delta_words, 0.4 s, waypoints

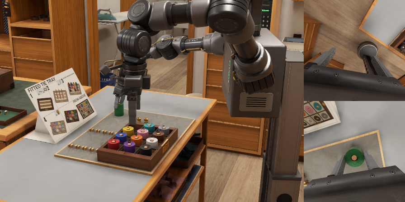R -181 819 2239, -22 97 10, 41 0 91, 53. L -48 450 1161, 0 100 0, 6 0 100, 110. Base. Camera 894, 0 34 94, 100 0 0

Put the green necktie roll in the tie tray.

R right 10 up 40 near 20 tipaway 0 close 10 L near 1 B500500500
